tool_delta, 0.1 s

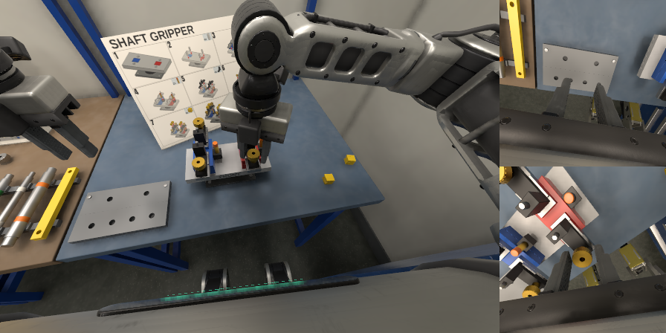R 9 282 234, -1 100 1, 96 1 -29, 35. L -313 233 202, 0 100 0, 99 0 12, 36. Base. Head -6 54. Camera 420, 0 81 58, 100 0 0

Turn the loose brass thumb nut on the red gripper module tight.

R500500500500500441501 L500500500 B500500500 E500499
